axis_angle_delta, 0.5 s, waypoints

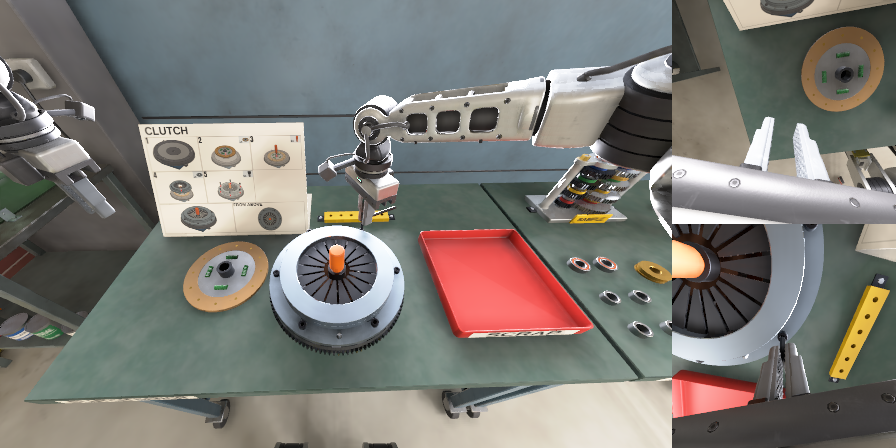R 486 -65 146, 0 0 -100, 88 47 0, 5. L 419 419 233, 0 0 -100, -34 -94 0, 24. Base. Head 0 45. Camera 121 0 490, 71 0 -71, 0 -100 0

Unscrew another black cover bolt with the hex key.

right position: -0.3 -0.1 -0.1; rotation: 0.00 0.00 -1.00 25.1; gripper: 0.0
left position: 0.0 0.0 0.0
base: 0.0 0.0 0.0
